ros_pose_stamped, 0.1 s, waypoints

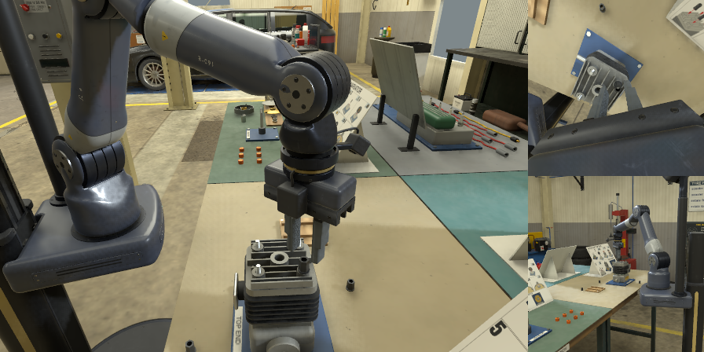R 395 -387 208, 0 0 -100, 54 -84 0, 30. Base. Camera 243 -713 505, 25 86 -46, 96 -29 -3
pose: {position: {x: 0.3947, y: -0.3871, z: 0.2077}, orientation: {x: -0.960, y: -0.280, z: -0.001, w: 0.000}}
gripper: {position: 0.0303}
base: {forward: 0.0000, left: 0.0000, turn_left: 0.000}

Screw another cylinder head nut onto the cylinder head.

pose: {position: {x: 0.4140, y: -0.3588, z: 0.2282}, orientation: {x: -0.920, y: -0.391, z: -0.001, w: 0.001}}
base: {forward: 0.0007, left: -0.0005, turn_left: 0.000}
